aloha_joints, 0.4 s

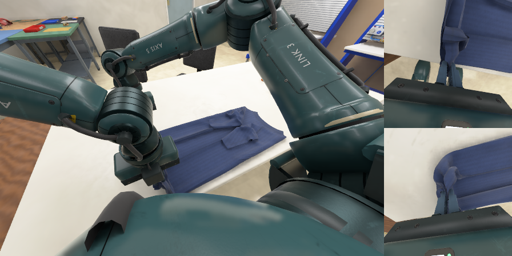R joints 116 9 -120 83 -49 76 59, 441 -15 107, -20 1 -98, -1 -100 0, 5. L joints 129 6 -111 124 -63 58 103, 258 -14 109, 1 0 -100, -1 -100 0, 7. Torso joints 252. Base. Camera 102 -34 431, 62 -30 -72, -43 -90 0
[2.249, 0.111, -1.932, 2.170, -1.095, 1.017, 1.790, 0.07, 2.018, 0.157, -2.091, 1.446, -0.857, 1.328, 1.038, 0.05, 0.252, 0.000, 0.000, 0.000]

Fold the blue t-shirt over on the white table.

[2.272, 0.027, -1.819, 2.019, -0.980, 1.120, 1.757, 0.04, 2.094, 0.286, -2.078, 1.510, -0.847, 1.399, 0.991, 0.04, 0.252, 0.000, 0.000, 0.000]
